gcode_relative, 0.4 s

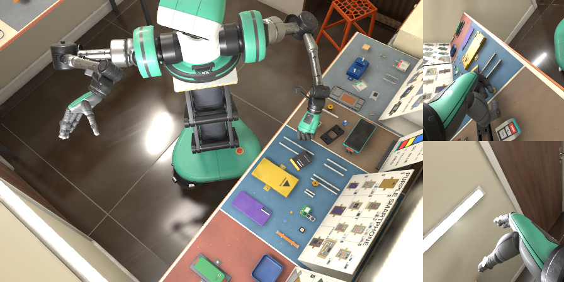R 438 -415 468, 92 -8 -38, -14 -98 -12, 96, tips 15 -12 123, 21 106 124, 4 106 125, -13 107 122, -28 104 102. L 321 408 5, 12 25 -96, -66 75 11, 9, tips 17 -30 107, 18 -64 108, 7 -44 75, -10 -40 66, -22 -39 59. Base. Camera 1074 10 1461, -48 -1 -88, 12 99 -8

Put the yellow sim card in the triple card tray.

T2 G91 G1 X2.9 Y-2.9 Z8.7 A-7.2 B5.3 C0.2 S8.6
